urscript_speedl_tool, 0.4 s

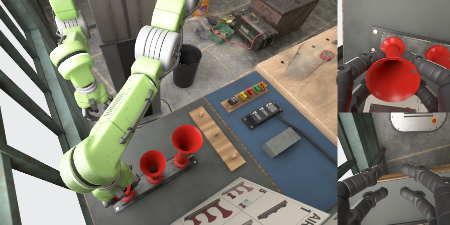R -222 594 341, 0 100 0, 93 0 36, 17, tips 18 -17 146, 18 17 146, -18 16 146, -18 -16 146. L -120 577 89, 0 100 0, 77 -1 64, 21, tips 18 18 147, 18 -19 147, -18 -19 147, -18 19 147. Base. Camera 715, 2 86 50, 100 -3 0

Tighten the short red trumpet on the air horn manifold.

speedl(in_tool([0.000, 0.000, 0.000, 0.00, 0.00, 0.00]), a=5) # right
rq_move(220) # right
set_thumb([0.000, 0.000, 0.000]) # right
set_index([0.000, 0.000, 0.000]) # right
set_middle([0.000, 0.000, 0.000]) # right
set_ring([0.000, 0.000, 0.000]) # right
speedl(in_tool([0.000, 0.001, -0.001, 0.01, 0.00, 0.70]), a=5) # left
rq_move(255) # left
set_thumb([0.000, -0.013, -0.014]) # left
set_index([0.000, 0.027, -0.019]) # left
set_middle([0.000, 0.029, -0.019]) # left
set_ring([0.000, -0.027, -0.018]) # left
set_base([0.000, 0.000, 0.000])
